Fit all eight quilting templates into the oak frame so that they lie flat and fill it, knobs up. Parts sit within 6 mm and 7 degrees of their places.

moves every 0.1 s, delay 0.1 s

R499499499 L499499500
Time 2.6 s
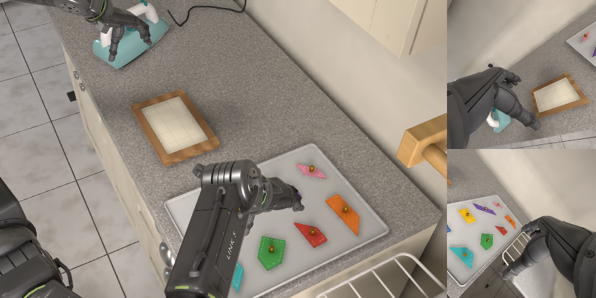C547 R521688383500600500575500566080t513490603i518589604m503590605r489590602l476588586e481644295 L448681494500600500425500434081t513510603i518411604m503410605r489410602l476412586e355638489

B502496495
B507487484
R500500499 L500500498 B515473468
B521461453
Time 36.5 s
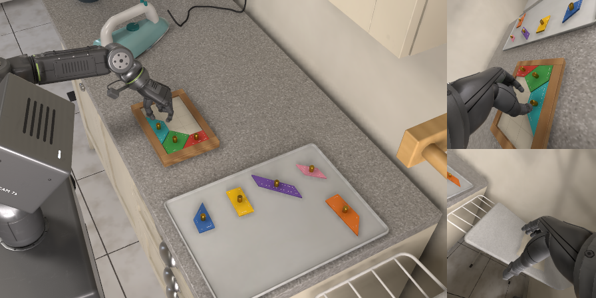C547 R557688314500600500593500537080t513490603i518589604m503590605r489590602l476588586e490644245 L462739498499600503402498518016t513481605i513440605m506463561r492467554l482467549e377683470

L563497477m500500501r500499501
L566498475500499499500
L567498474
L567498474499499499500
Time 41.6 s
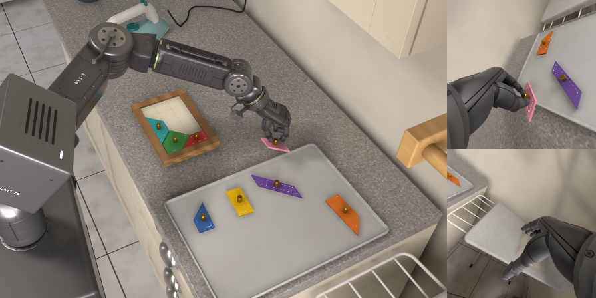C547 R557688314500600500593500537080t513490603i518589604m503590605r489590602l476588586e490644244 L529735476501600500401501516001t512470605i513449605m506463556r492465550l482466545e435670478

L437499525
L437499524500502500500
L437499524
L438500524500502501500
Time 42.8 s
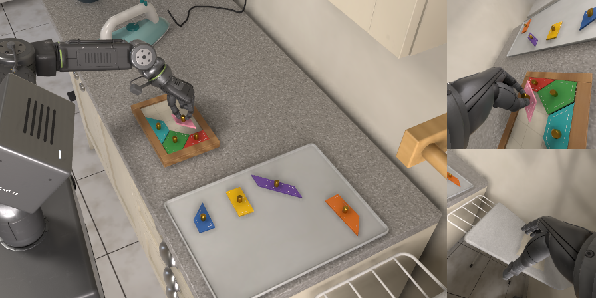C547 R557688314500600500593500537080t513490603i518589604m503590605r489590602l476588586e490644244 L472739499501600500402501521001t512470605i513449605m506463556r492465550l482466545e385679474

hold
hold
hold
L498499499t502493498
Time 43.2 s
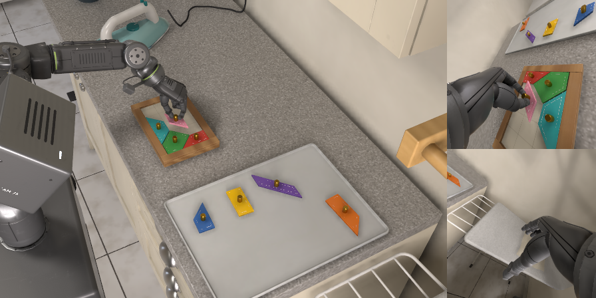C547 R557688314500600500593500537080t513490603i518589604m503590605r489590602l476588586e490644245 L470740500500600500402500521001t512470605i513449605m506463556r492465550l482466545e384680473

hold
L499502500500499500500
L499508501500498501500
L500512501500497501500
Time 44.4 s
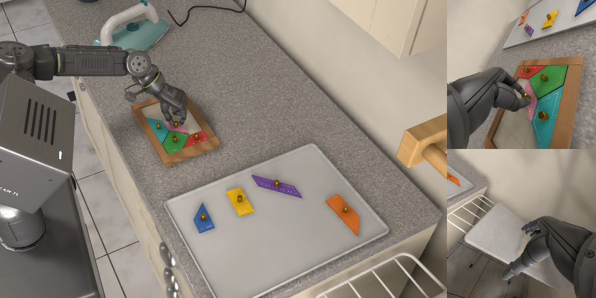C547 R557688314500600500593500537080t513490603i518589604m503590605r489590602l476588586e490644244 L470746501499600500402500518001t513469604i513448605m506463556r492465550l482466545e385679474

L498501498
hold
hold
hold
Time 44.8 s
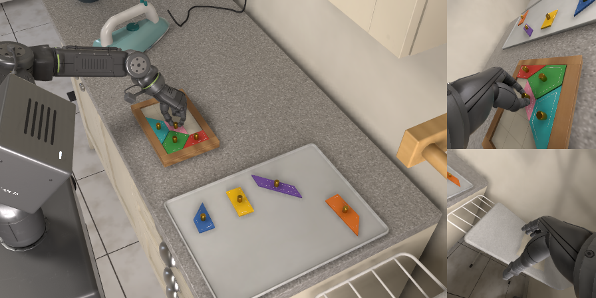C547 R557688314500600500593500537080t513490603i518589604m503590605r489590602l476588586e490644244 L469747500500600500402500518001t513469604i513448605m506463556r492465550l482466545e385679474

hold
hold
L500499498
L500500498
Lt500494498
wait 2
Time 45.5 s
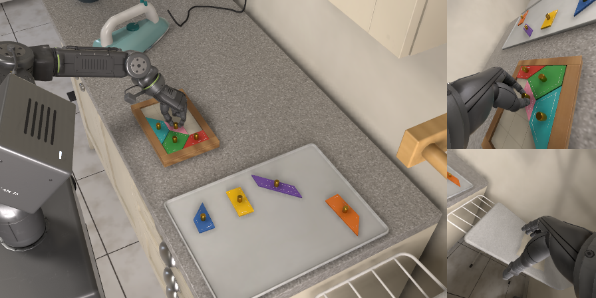C547 R557688314500600500593500537080t513490603i518589604m503590605r489590602l476588586e490644244 L469747500500600500402500518001t512470604i513449605m506463556r492465550l482466545e385679474

L500499499501500499500t500497499i500503499
L500499499502500499500t501500500i500499500
Lt500501500
Lt500501500i500498500
Lt500502500i500498500
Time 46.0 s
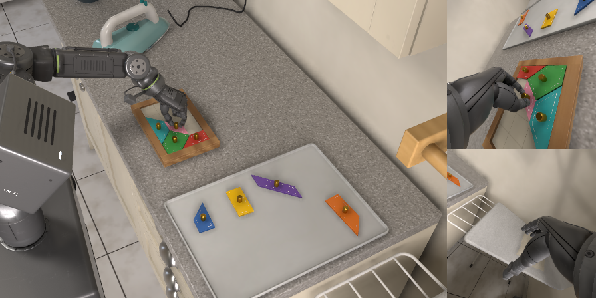C547 R557688314500600500593500537080t513490603i518589604m503590605r489590602l476588586e490644244 L470747500500600502402500518004t512472605i513446605m506463556r492465550l482466545e385679474

Lt500503500i500497500
Lt500509500i500494500m500500502r500500502l500500501
L499497499r500500503l500501503
L499487499499500500500i499497500m499500505
L500476498l500501502
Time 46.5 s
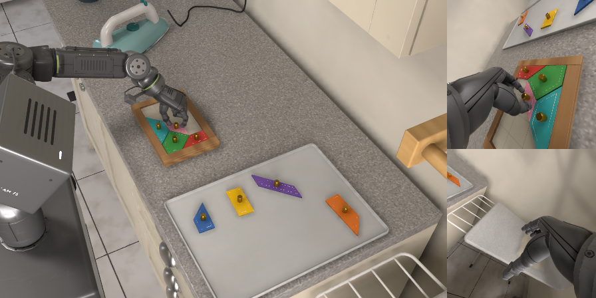C547 R557688314500600500593500537080t513490603i518589604m503590605r489590602l476588586e490644244 L470746500500600501402500518015t512480605i513441605m506463558r492465553l482466548e384679474

L507475494498501500500m500500504r500500502l500501502
L516482487499502500500m500500502l500500501
L532490475499504501500l500500501
L545494466500506500500r500501501
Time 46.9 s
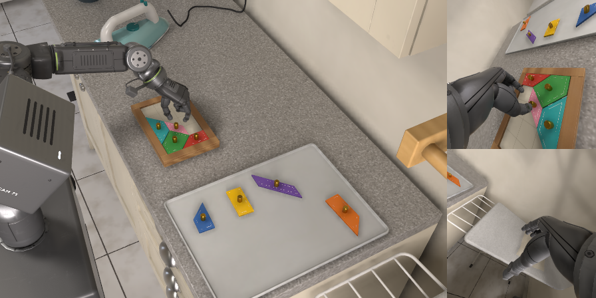C547 R557688314500600500593500537080t513490603i518589604m503590605r489590602l476588586e490644245 L474739497500600500402500520016t512480605i512440605m505464562r492466554l482467549e386679474

L554497459500507500500
L556498456500508500500
L557499456500508500500e551489512
Re500498500 L557499456500508499500e556488509
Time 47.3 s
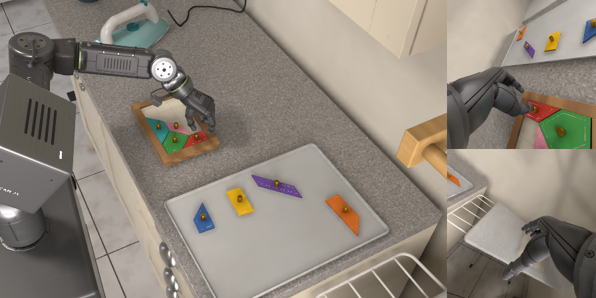C547 R557688314500600500593500537080t513490603i518589604m503590605r489590602l476588586e490644245 L493739483499600500404499528016t512480605i512440605m505464562r492466555l482467550e401676479

L556499456500508499500e559486505
L556499456500508499500e561489502
L557499457500508499500e561492498
L557500456500508499500e565494493
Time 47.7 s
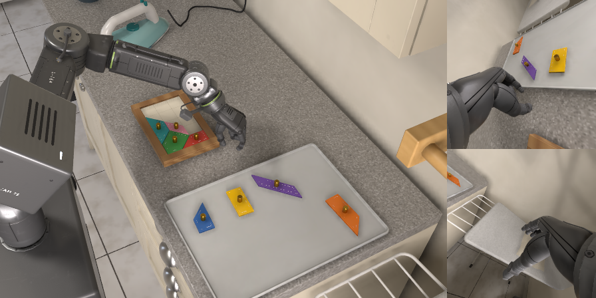C547 R557688314500600500593500537080t513490603i518589604m503590605r489590602l476588586e490644244 L512739469499600500407499537016t512480605i512440605m505464562r492466555l482467550e420672480

L556507456500508499500
L554513458500507499500
L545516466500506499500
L533514474500504499500
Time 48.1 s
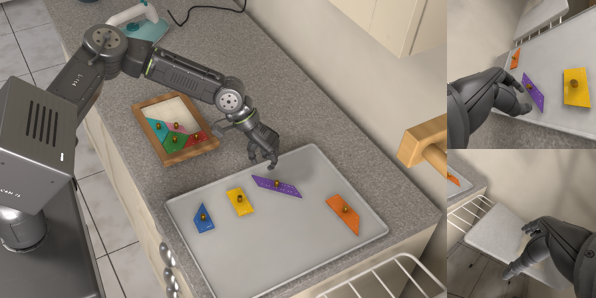C547 R557688314500600500593500537080t513490603i518589604m503590605r489590602l476588586e490645244 L530742456499600500411499545016t512480605i512440605m505464562r492466555l482467550e441672476

L518509485
L507504493500501499500
L501501498
hold
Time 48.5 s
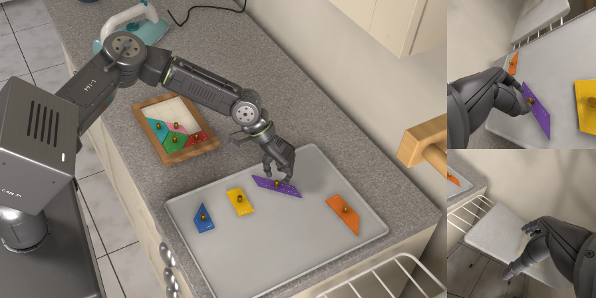C547 R557688314500600500593500537080t513490603i518589604m503590605r489590602l476588586e490645244 L535745452500600500412500547016t512480605i512440605m505464562r492466555l482467550e446674474

hold
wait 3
L498499501
hold
hold
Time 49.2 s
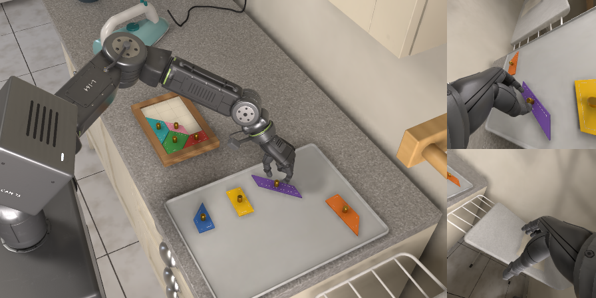C547 R557688314500600500593500537080t513490603i518589604m503590605r489590602l476588586e490645244 L535745452500600500412500547016t512480605i512440605m505464562r492466555l482467550e446674474

hold
L500508501t500497500i500502500
L500515501t500495500i500504500
L500517501t500495500i500505500
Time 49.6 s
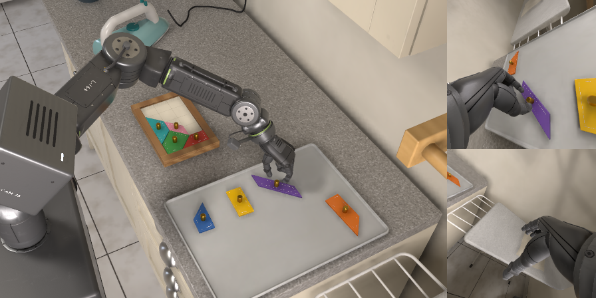C547 R557688314500600500593500537080t513490603i518589604m503590605r489590602l476588586e490645244 L535746452500600500412500547013t512478605i512442605m505464562r492466555l482467550e447675474

L499513501t500495500i500505500
L499507500t500496500i500505500
Lt500496500i500505500
Lt500495500i500505500
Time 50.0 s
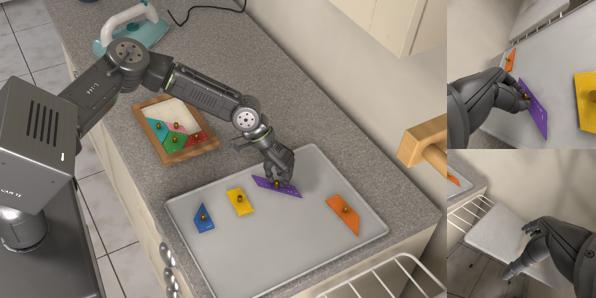C547 R557688314500600500593500537080t513490603i518589604m503590605r489590602l476588586e490645244 L535750453500600500412500547005t512473605i513448605m505463562r492466555l482467550e447677474

Lt500495500i501505500
Lt500499499i500502499
L499499500t501495498i501506498m500500499r500500499
L499495500t501494498m500500497r500500498l501500498
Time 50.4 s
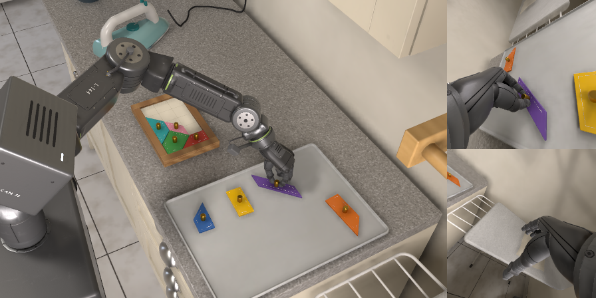C547 R557688314500600500593500537080t513490603i518589604m503590605r489590602l476588586e490645244 L535750453500600500412500547003t512472605i513450605m505463562r492466555l482467550e447677474

L498489501t501493498r500500497e499491501
L492476505m500500497
L483466512i501506498m500500497r500500498l500500498
L469462522r500500498
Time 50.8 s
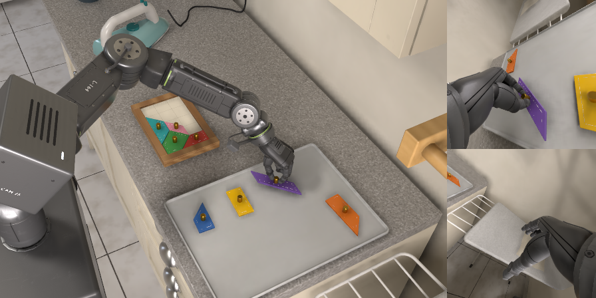C547 R557688314500600500593500537080t513490603i518589604m503590605r489590602l476588586e490644244 L533744454500600500412500547002t513471604i513450605m505463558r492467552l482467547e445673475

L458466531
L450477538500499500500
L447488540m500500498r500499499l500499499
L446495541e447505507
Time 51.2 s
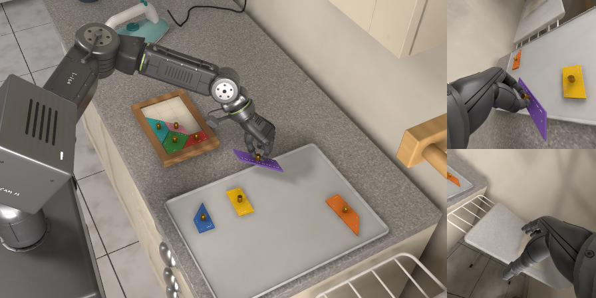C547 R557688314500600500593500537080t513490603i518589604m503590605r489590602l476588586e490644244 L519735465501600500411500546002t513471604i513450605m505463557r492466551l482467546e427672480

L446499540e449506504
L446500540e451505500
L445500540500499501500e453506498
L445500540
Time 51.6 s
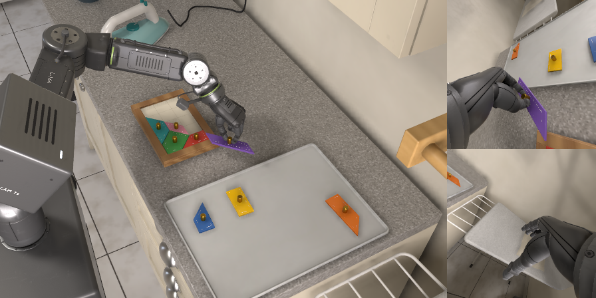C547 R557688314500600500593500537080t513490603i518589604m503590605r489590602l476588586e490644244 L502735478501600500411501546002t513471604i513450605m505463555r492466550l482466545e410674480

L446500540
L446500540
L446500540
L446500541500499500500
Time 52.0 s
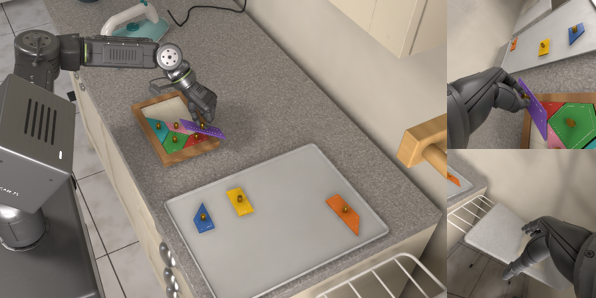C547 R557688314500600500593500537080t513490603i518589604m503590605r489590602l476588586e490644244 L484735491501600500411500545002t513471604i513450605m505463555r492466550l482466545e397676478

L446501540
L446506540500499501500
L449510538
L457511532
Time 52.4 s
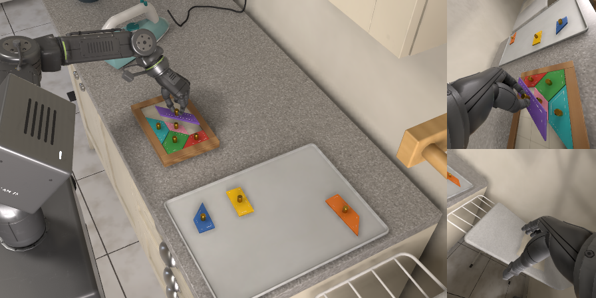C547 R557688314500600500593500537080t513490603i518589604m503590605r489590602l476588586e490644244 L467737505501600500410501544002t513471604i513450605m505463555r492466550l482466545e388678475

L468509524
L481506513
hold
L497500501
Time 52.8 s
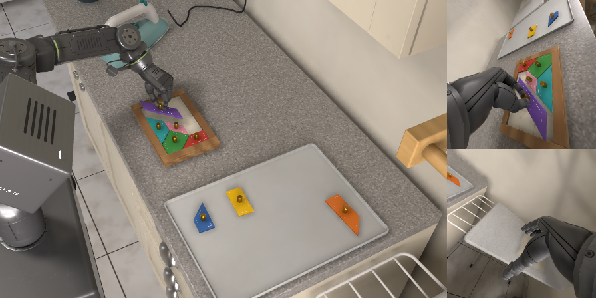C547 R557688314500600500593500537080t513490603i518589604m503590605r489590602l476588586e490644245 L459740511500600500410500544002t513471604i513450605m505463555r492466550l482466545e387678475

hold
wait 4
L500499498
hold
hold
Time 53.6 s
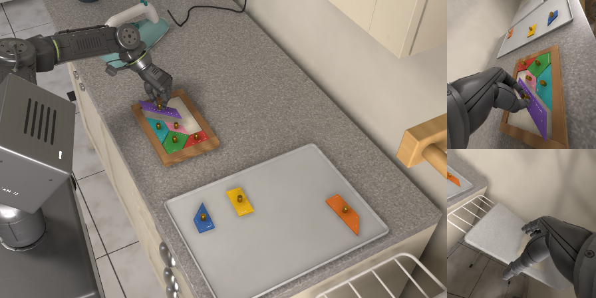C547 R557688314500600500593500537080t513490603i518589604m503590605r489590602l476588586e490644245 L459740511500600500410500544002t513471604i513450605m505463555r492466550l482466545e387678475

hold
L500505499500499498500
L501511499
L501514499500500498500
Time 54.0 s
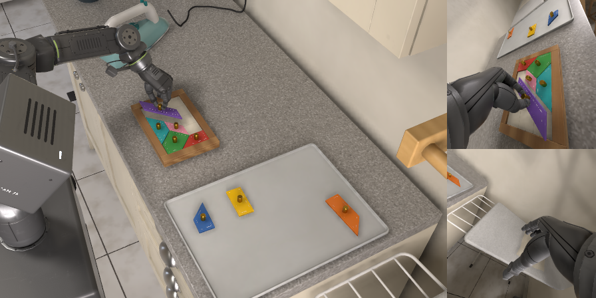C547 R557688314500600500593500537080t513490603i518589604m503590605r489590602l476588586e490644245 L459741511501600500410501544002t513471604i513450605m505463555r492466550l482466545e387678475

L500513499
L499510500500500499500
L499508499
L499506499
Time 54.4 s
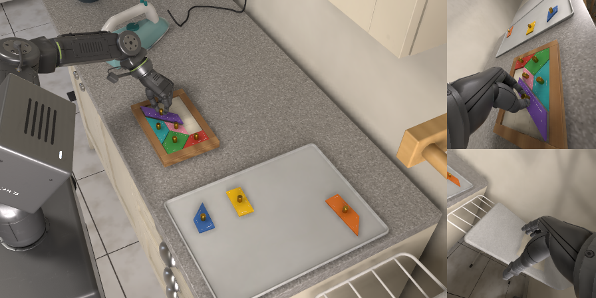C547 R557688314500600500593500537080t513490603i518589604m503590605r489590602l476588586e490644245 L459745511502600500410502544002t513471604i513450605m505463555r492466550l482466545e388678475

L499504498
L498502498
L497501498
hold
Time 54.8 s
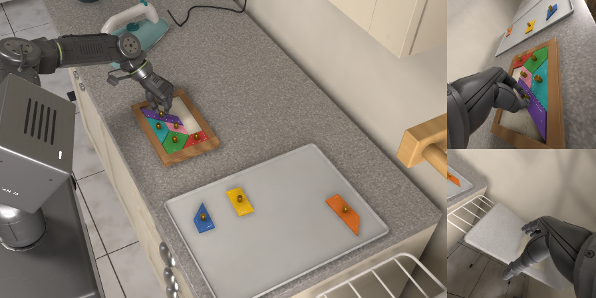C547 R557688314500600500593500537080t513490603i518589604m503590605r489590602l476588586e490644245 L459747511502600500410502544002t513471604i513450605m505463555r492466550l482466545e388678475

L498500499
L499500499
hold
hold
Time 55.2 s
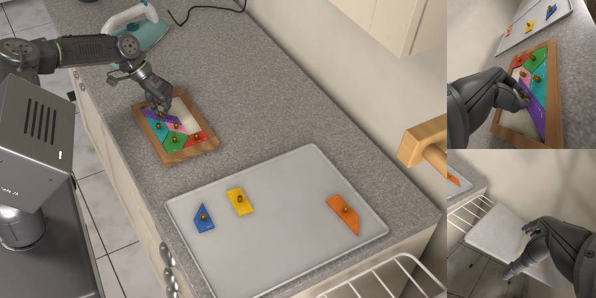C547 R557688314500600500593500537080t513490603i518589604m503590605r489590602l476588586e490644245 L459747511502600500410502544002t513471604i513450605m505463555r492466550l482466545e388678475

hold
L499499499501500499500t500497499i500503499
L499499499502500499500t501500500i500501500
Lt500501500i500499500
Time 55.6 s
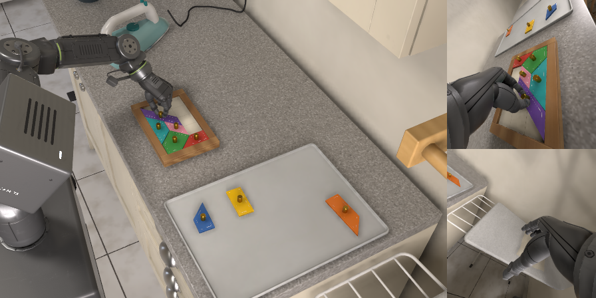C547 R557688314500600500593500537080t513490603i518589604m503590605r489590602l476588586e490644245 L459747511503600500410502544003t513472604i513450605m505463555r492466550l482466545e388678475

Lt500502500i500498500
Lt500502500i500498500
Lt500503500i500497500
Lt500507500i500494500m500500502r500500502l500500501
L499497499m500502503
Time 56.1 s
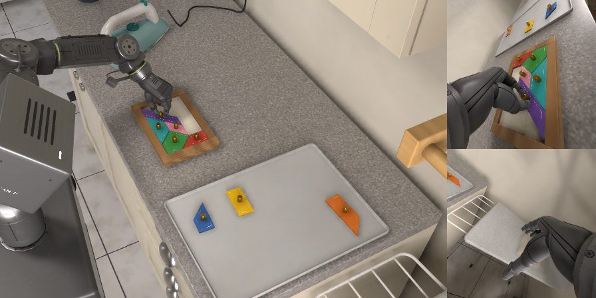C547 R557688314500600500593500537080t513490603i518589604m503590605r489590602l476588586e490644245 L459747511503600501410502544007t512475604i513446605m505463555r492466550l482466545e387678475

L499487499499500500500i499496500m500502504l500500501
L500476498498500501500m500501503r500500502l500500501
L505475492l500500501
L512481482499499501500m500500502l500500501
